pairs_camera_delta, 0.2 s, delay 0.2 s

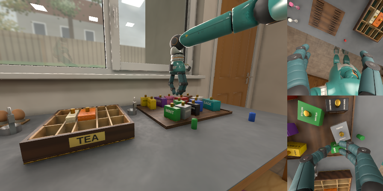R 166 -19 538, 1 99 12, 41 10 -91, 18, tips 0 -18 145, 12 17 146, -12 17 147. L -377 -219 36, 0 99 16, 69 -12 71, 126, tips 0 75 145, 12 -74 147, -12 -74 147. Base. Head -46 9. Camera 205, 0 -99 -16

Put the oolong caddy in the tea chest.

R: position x=+86 y=-4 z=+26 rotation rx=+0.4 ry=+0.4 rz=+0.6 thumb thumb_x=+0 thumb_y=+0 thumb_z=+0 middle middle_x=+0 middle_y=+0 middle_z=+0 | base forward=+0 left=+0 turn_left=+0.0
